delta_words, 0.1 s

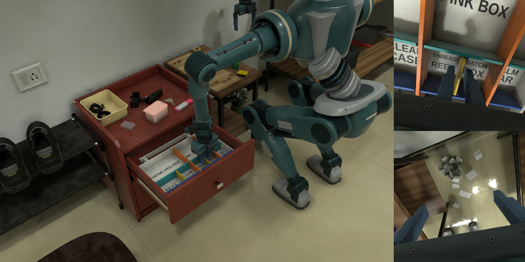R 208 788 1839, 1 100 0, 83 0 55, 110. L -32 1051 1077, 0 100 1, 77 0 64, 17. Base. Camera 1386, -4 64 77, 100 7 0

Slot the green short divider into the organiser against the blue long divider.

R right 0 L up 5 B500500500
